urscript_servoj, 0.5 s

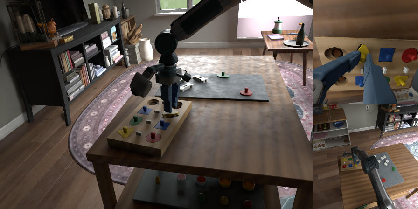R joints -10 53 71 4 54 29, 710 130 67, 2 6 -100, 37 93 6, 15. Torso joints 153. Base. Camera 483 920 529, 29 -83 -47, -96 -28 -8
servoj([-0.1700, 0.9190, 1.2426, 0.0661, 0.9434, 0.5113])
rq_move(213)
set_torso([0.153])
set_base([0.000, 0.000, 0.0000])

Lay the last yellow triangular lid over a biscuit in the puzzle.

servoj([-0.1695, 0.9283, 1.2471, 0.0722, 0.9221, 0.5051])
rq_move(219)
set_base([0.000, 0.000, 0.0002])
